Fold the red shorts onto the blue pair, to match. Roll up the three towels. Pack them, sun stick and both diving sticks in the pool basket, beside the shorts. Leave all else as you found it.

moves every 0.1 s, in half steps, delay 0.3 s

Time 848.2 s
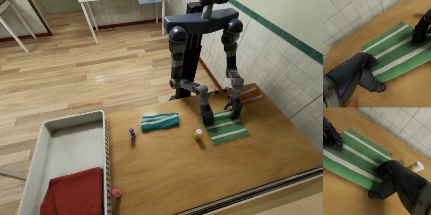C553 R582730397516598507527502404068t515505624i521588626m504589625r487588621l472586609e526715475 L624730408483598497473498596069t515496625i521413625m504411625r488410622l473414610e648711504

Rt500504500i500496500m500495501r500495500l500495500 Li500505500m499505500r500505500l500504500
Rt499504500i500495500m500495501r500495500l500495500 Lt500496500i500505500m500505500r500505500l500503500
Rt499504500i500495500m500495500r500495500l500495500 Lt500496500i500505500m500505500r500505500l500504500
Rt500504500i500495500m500495500r500495500l500495500 Lt500496500i500505500m500505500r500505500
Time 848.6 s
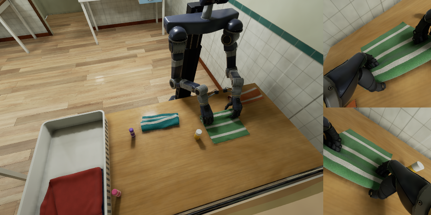C553 R582730396516598507527503404059t516510624i521583626m504584625r487583621l472579609e526715475 L624730408483598498473498596059t515492625i521419625m504416625r488416621l473418610e648711504

Rt500504500i500495500m500495500r500495500l500495500 Lt499496500i500505500m500505500r500505500l500504500
Rt500504500i500494500m500495500r500495500l500495500 L498500502t500496500i500505500m500505500r500505500l500504500
Rt500504500i500494500m500495500r500495500l500495500 Lt500495500i500505500m500505500r500505500l500504500
Rt500505500i500494500m500495500r500495500l500495500 Lt500495500i500505500m500505500r500505500l500504500
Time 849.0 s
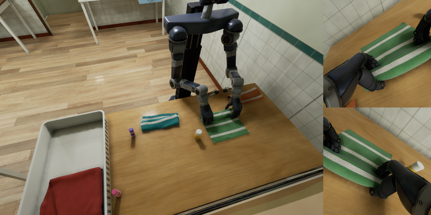C553 R582730396516598507527503404048t515515624i521577626m504579625r487577621l472573609e526715475 L624731408483598498473498596050t515487625i521425625m504421625r488421622l473423609e648711503

R499500504t500505500i500494500m500495500r500495500l500495500 Lt500495500i500505500m500504500r500505500l500504500
Rt500505500i500494500m500495500r500495500l500495500 Lt500494500i500505500m500504501r499505500l500504500
Rt500506499i500493499m500495500r500495500l500495500 Lt500494500i500506500m500504501r499505500l500505500
Rt500506499i500493499m500495500r500495500l500495500 Lt500494500i500506500m500505500r500505500l500505500
